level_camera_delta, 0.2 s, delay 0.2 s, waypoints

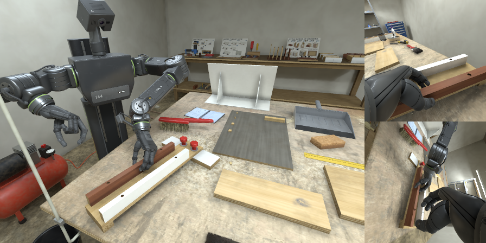R -337 295 473, 16 89 -43, 94 0 34, 28, tips 12 19 104, 20 60 105, 6 60 105, -8 34 56, -18 33 50. L -160 415 507, -35 85 -38, -79 -5 61, 28, tips 12 -19 105, 20 -60 106, 6 -60 105, -8 -34 55, -18 -33 53. Base. Camera 476, -1 45 89, 100 3 0

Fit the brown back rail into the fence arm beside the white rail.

R500500500500501500501t500500500i501501501m500499500r500500500l500500500 L502473501500500501520t500512500i500488500m500488500r500500500l500500500 B500500500
